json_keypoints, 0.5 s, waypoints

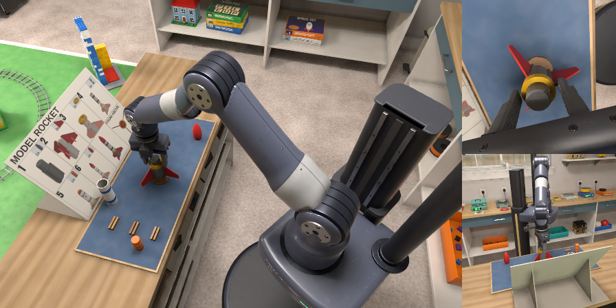R 199 -526 108, 0 0 -100, -63 78 0, 55. Base. Camera 445 115 970, -41 -46 -79, -75 67 0
{"arm": {"points": [199.7, -526.6, 227.7, 223.0, -555.4, 107.6, 176.0, -497.5, 107.8]}, "base": [0.0, 0.0, 0.000]}

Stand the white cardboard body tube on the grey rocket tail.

{"arm": {"points": [199.8, -527.8, 241.2, 224.4, -557.3, 121.1, 175.5, -496.9, 121.4]}, "base": [0.3, -0.2, 0.000]}
